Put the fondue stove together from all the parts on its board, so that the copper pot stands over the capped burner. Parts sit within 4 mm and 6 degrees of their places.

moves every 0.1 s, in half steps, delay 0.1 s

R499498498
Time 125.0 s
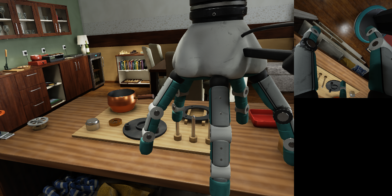C519 R516535310500600500414500551158t500410647i585472647m553573647r447573647l415472647e447403279

B502500500
B509500500
B518500500
B527499500
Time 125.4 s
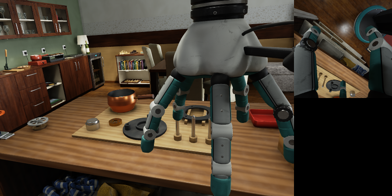C519 R517535312500600500414500551158t500410647i585472647m553573647r447573647l415472647e449403283

B535499500
B541499500
B545499500
B548499500
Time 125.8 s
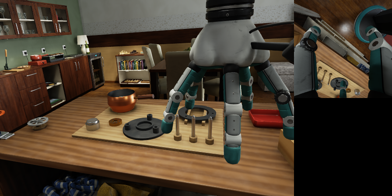C519 R527535327500600500414500551158t500410647i585472647m553573647r447573647l415472647e458403297

B549499500
B549499500
B546499500
B542499500
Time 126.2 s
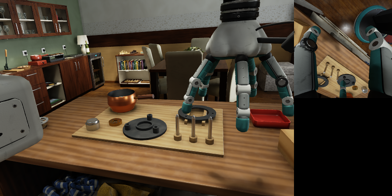C519 R538535345500600500414500551158t500410647i585472647m553573647r447573647l415472647e469403314

B536499500
B530499500
B522499500
B512500500
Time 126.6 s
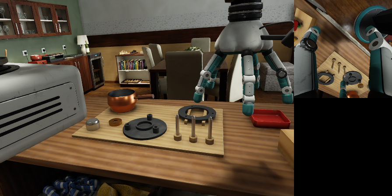C519 R545535356500600500414500551158t500410647i585472647m553573647r447573647l415472647e476403325

hold
hold
hold
hold
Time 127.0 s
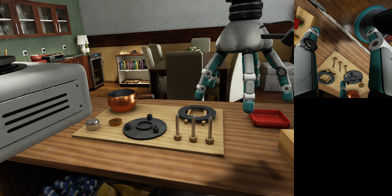C519 R545535356500600500414500551158t500410647i585472647m553573647r447573647l415472647e477403326

hold
hold
hold
hold
R487500506t500503500i497501500m498498500r502498500l503501500
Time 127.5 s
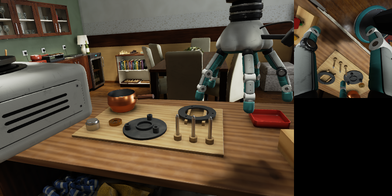C519 R545535357500600500414500551158t500410647i585472647m553573647r447573647l415472647e477403326

R474504515t500504501i495502502m497495502r503495502l505502502
R454510530t500514504i480507505m488483505r512483505l520506505
R437514543t500501499i499500499m499499499r501499499l501500499
R419518557t500500499i501500498m500501498r500501498l499500498
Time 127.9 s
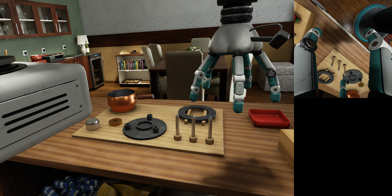C519 R539537362500600500414500551142t500419649i574476650m546563650r454563650l426476650e474402329

R407520565t500499498i504499497m502503497r498503497l496499497
R404522568t500506499i499500498l501501498
R404522566t500505499i496501499m498497499r502497499l504501499
R404522566t500505500i496501500m498497500r502497500l504501500
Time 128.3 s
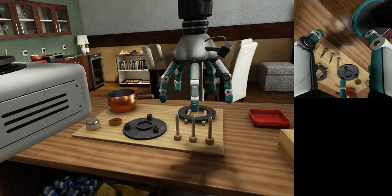C519 R519542376500600499414501551144t500421647i576475647m547565647r453565647l424475647e467402335

R404522568t500505500i495502500m497496500r503496500l505502500
R402522567t500507500i495502500m496494500r504494500l505502500
R404522568t500508500i495502500m497496500r503496500l505502500
R404522566t500507500i495501500m496495500r504495500l505501500
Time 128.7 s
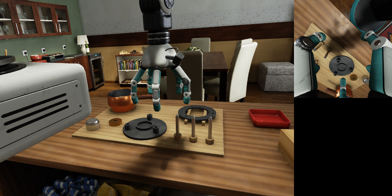C519 R498547391501600499414501551130t500428647i571477647m543560647r457560647l429477647e461403343

R404522568t500506500i494502500m497496500r503496500l506502500
R404522568t500505500i492502500m496494500r504494500l508502500
R404524568t500505500i495502500l506502500
R404524568t500506500i495502500m496494500r504494500l505502500
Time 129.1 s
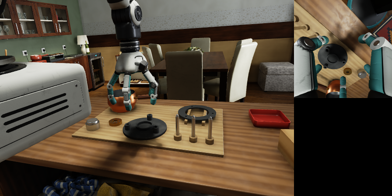C519 R478552406501600499414501551116t500436647i563479647m539554647r461554647l437479647e455406354

R404522568t500506500i494502500l506502500
R404520568t500506500m496494500r504494500
R406522567t500505500i494502500l506502500
R406522567i495501500m497496500r503496500l505502500
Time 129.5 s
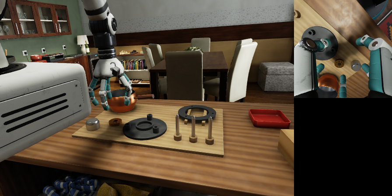C519 R457557421501600499414501551101t500443647i557481647m535548647r465548647l443481647e446412364

R408522566t500504500i495501500m497496500r503496500l505502500
R416522560t500505500i495502500m497496500r503496500l505501500
R429522551i495502500m497496500r503496500l505501500
R450524534t500501500i498501500m499499500r501499500l502500500
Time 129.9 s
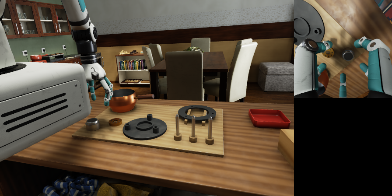C519 R438562435501600499414501551090t500448647i551483647m532544647r468544647l449483647e437420373

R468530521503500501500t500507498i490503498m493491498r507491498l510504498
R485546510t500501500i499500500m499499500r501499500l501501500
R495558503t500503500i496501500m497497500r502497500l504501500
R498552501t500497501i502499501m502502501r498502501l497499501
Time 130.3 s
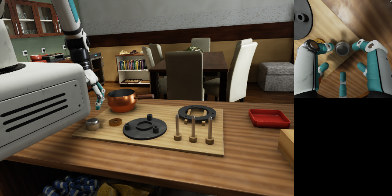C519 R432571440500600500414501551080t500452646i546485646m528539646r472539646l454485646e435428380

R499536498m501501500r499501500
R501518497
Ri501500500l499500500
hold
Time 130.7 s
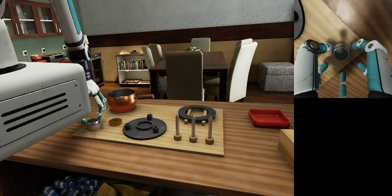C519 R432578440500600500414500551083t500450647i547485647m529540647r471540647l452485647e435431382

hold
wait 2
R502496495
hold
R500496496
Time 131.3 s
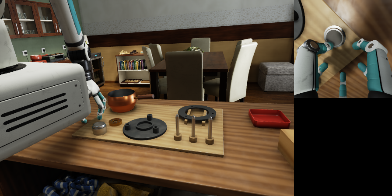C519 R432578440500600500414500551084t500450647i547485647m529540646r471540646l452485647e435431382

hold
hold
R516498483500502500500
R531500469500506500500
R543500456500508500500
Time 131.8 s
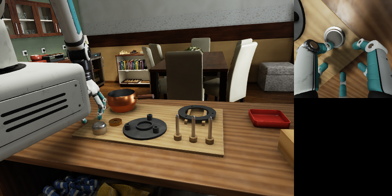C519 R434578438500600500415500552084t500450647i547485647m529540646r471540646l452485647e436430381

R546504452500510500500t500502500i498501500m499499500r501499500l502500500
R534520465m499498500r501498500
R516534483500504500500t500507499i491503499m495493499r505493499l509503499
R505540493t500503500i498501500m499498500r502498500l502501500
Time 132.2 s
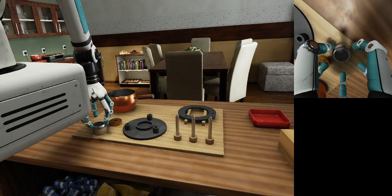C519 R441581430500600500418500557081t500452647i546485647m529539646r471539646l454485647e440430381

R503536496t500504500i496501500m498497500r502497500l504501500
R501520497t500504499i495502499m497496499r503496499l505502499
Rt500510497i485505496m491488496r509488496l514505496
Rt500500501i500500501m499500500r500500501l500500501
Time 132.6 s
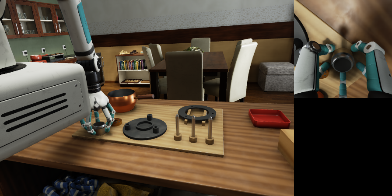C519 R442588430500600500418500557068t500458646i539488646m525534646r475534646l460487646e440434384

Rt500498502i502499502m501502502r498502502l498499502
Rt500500502i504499502m501502503r499502502
Rt500506500m497496501r503496500l499500500
Rt500510500m495492500r506492500
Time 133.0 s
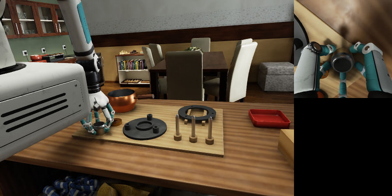C519 R442588430500600500418500557064t500460647i538488647m523533647r476533647l461487647e440434384

Rt500506500m497495500r503496500
Rt500501500m497495500r501499500
Rt500507497i491502498m495493497r505493497l508502498
Rt500513495i482505494m490486493r510486493l517505495
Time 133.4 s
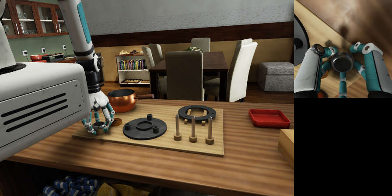C519 R442587430500600500418500557054t500465647i537488646m520528647r479528647l462488646e440434384

R501496497t500519492i477507490m486481488r514481489l523507491
R501482497i482506492r514482490l518506493
R503464496m487482490
R508446498
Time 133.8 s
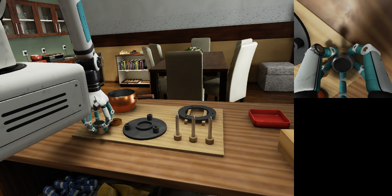C519 R442584430500600500418500557051t500466647i532490645m519527646r480527646l467489645e440431382

R519440497
R540452500
R565474501
R590490502
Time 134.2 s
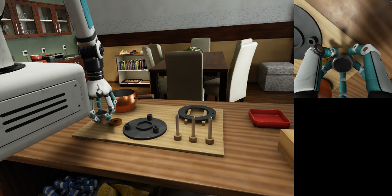C519 R450575430500600500418500557051t500466647i532490645m519527646r480527646l467489645e445425377

R607498500
R613502502
R611502502
R597500501
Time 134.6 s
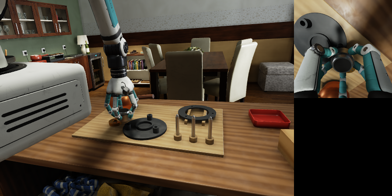C519 R473575431500600500418500557051t500466647i532490645m519527646r480527646l467489645e458427377

R580500498
R555506499
R535516498
R517524498
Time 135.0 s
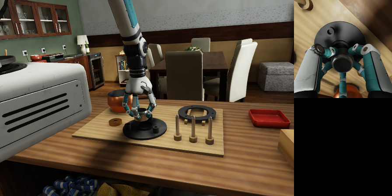C519 R486577431500600500418500557051t500466647i532490645m519527646r480527646l467489645e465431377

R506522499
R501514497
hold
hold
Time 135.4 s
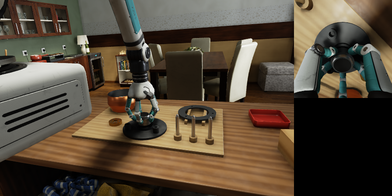C519 R487581431500600500418500557051t500466647i532490645m519527646r480527646l467489645e466433378

hold
R501500497
hold
R501504497
R501506497
R501508497
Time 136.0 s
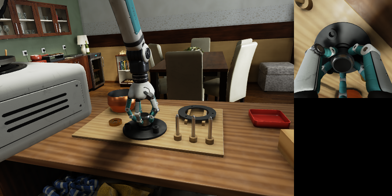C519 R487582431500600500418500557051t500466647i532490645m519527646r480527646l467489645e466434379

R501506497
R501506497
R501506497
R501508497
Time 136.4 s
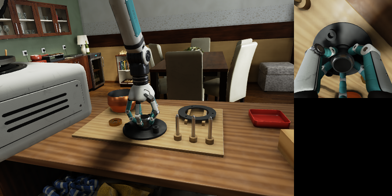C519 R487584431500600500418500557051t500466647i532490645m519527646r480527646l467489645e467436380

R501508497
R501506497
hold
hold
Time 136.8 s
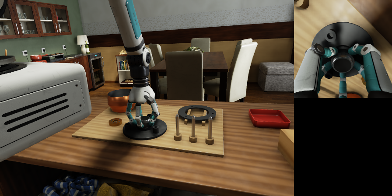C519 R487585431500600500418500557051t500466647i532490645m519527646r480527646l467489645e467437380

R501498497
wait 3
R501498497i483505493m488482490r513483491l517504493
hold
hold
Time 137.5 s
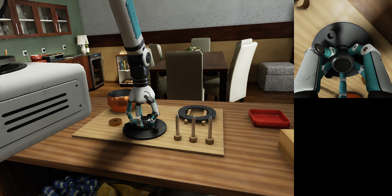C519 R487585432500600500418500557051t500466647i532490645m519527646r480527646l467489645e467436380

hold
Rt500513495i488504496m491487494r509488495l512503496
Rt500504499i496501499m497496499r503496499l504501499
Rt500499500i501500500m500501500r500501500l499500500
hold
Rt500499500m500500499r500500499
Ri501500500r500500499l499500500
Rt500497500i503499500m502502500r498502500l497499500
Rt500496500
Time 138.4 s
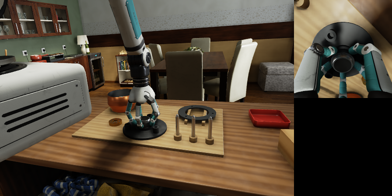C519 R487585431500600500418500557057t500463647i535489646m521529646r479530646l464489645e467436380

Rt500497500m502502500
Rm502502500r499502500
R501494497t500499500i502499501m502503500r499502501l498499501
R501482497t500498500i503499501m502503500r498503501l497499501
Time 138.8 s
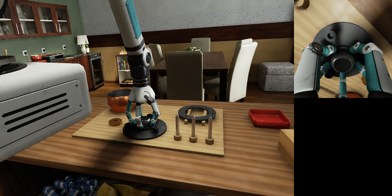C519 R487585431500600500418500557063t500460647i537488646m523532646r477532646l462488646e467436380

R498466496
R491452500
R481448507500504500500t500499499i502499500m501501500
R460464518500512500500t500496499i504498500m502503500r497504499l496499500
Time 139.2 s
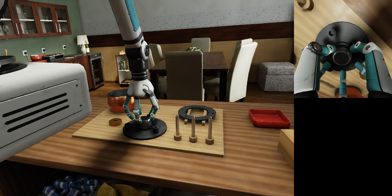C519 R485576432500600500419500558067t500458647i540487647m525534646r476534647l460487646e464430377

R439486531500522500500t500499500i502499500m501501500r499502500l499499500
R415500540500534500500t500496500i504499500m502503500r497504500l496498500
R404504546500540500500t500495500i505499500m503504500r497504500l495498500
R408504544501538502500i504499500l496499500
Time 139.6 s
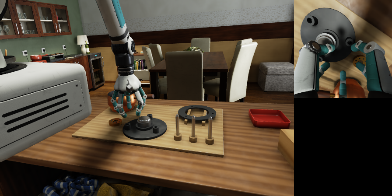C519 R469575441501600500434501575076t500453646i544486647m527537647r473538647l456485646e454431381

R422508537501532502500t500498500
R444518526501522502500
R463526516501512502500
R481530507
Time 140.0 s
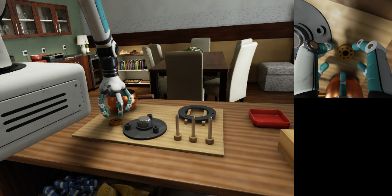C519 R455579447500600500448501585081t500451646i546485647m529539646r471540647l454485646e448436385

R492528502
R498516496
hold
hold
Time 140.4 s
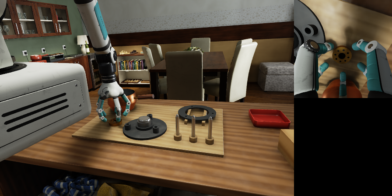C519 R454583448500600500448500586081t500451646i546485647m529539646r471540647l454485646e447439387

R504514498t500502500i498500500m499498500r501498500l502501500
R504528500t500501500
R504532498t500506499i491503498m495493498r505493498l508503498
R504526498t500502500i498501500m498498500r501498500l502500500
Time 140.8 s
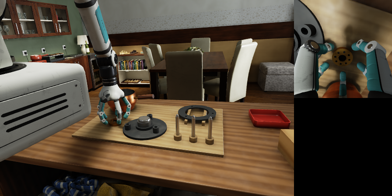C519 R455588448500600500448500586076t500454646i543486646m527537646r473537646l457486646e448443389

R503514496r501499500
Rt500505499i494502499m496495499r504494499l507502499
R501498497t500500501i499500500m500500501r500500501l500500501
Rt500501500i498501500m499499500r501499500l501501500
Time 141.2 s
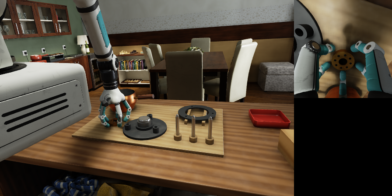C519 R455590448500600500448500586066t500458646i539487646m524533646r476533646l462487646e448444389

Rt500505499i493502499m496494499r504495499l506502499
Rt500503500i498501500m498498500r502498500l502501500
Rt500505501i496501501m497496501r503496501l505501501
Rt500506501i498501501m498498501r503495501l506502501
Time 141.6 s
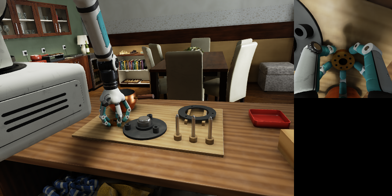C519 R455590448500600500448500586061t500461646i536488646m522531646r478531646l464488646e448444389

Rt500509500i497501500m498496500r502497500l504501500
Rt500505500i495501500m497496500r503496500l505502500
Rt500502499i496501499m497496499r503496499l504501499
Rt500507497i490503496m493490496r507490496l511503496
Rt500512495i483505493m489485492r511485492l518506492
R501496497t500513495i482506493m489484492r512484492l519506492
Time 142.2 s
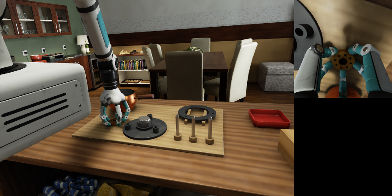C519 R455590448500600500448500586052t500466647i533489646m520528646r480527646l468489646e448444389

R501480497t500513495i483506493r511485492l518506492
R501462497
R503442496
R505432493i483507493
